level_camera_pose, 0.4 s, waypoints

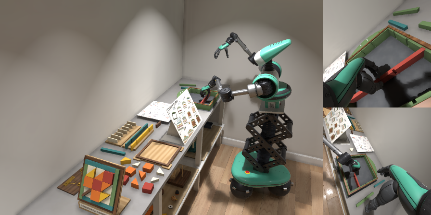R 572 681 2521, 1 100 0, -98 1 -18, 96, tips 15 -12 123, 21 106 124, 4 106 125, -13 107 122, -28 104 102. L 418 1033 2390, 4 100 1, 89 -3 -46, 21, tips 15 -29 125, 23 -65 126, 6 -65 125, -10 -40 66, -22 -39 59. Base. Camera 1089, 0 43 90, 100 0 0
R643670880501600500402501482096t500500500i500500500m500500500r500500500l500500500 L605758847504600501589497454021t500500500i500500500m500500500r500500500l500500500 B500500500

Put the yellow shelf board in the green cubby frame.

L596732817502600500577499436021l501500499
